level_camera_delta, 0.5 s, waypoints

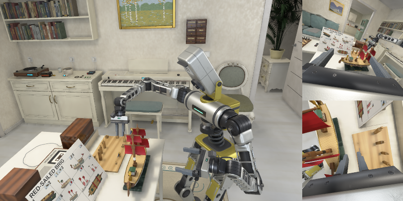R -231 749 1136, -5 94 -34, -99 0 16, 26. L 110 622 728, -91 7 41, 40 -13 91, 110. Base. Camera 1725, -2 42 91, 100 4 0

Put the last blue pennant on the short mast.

R475644539500501500500 L500500500 B500500500
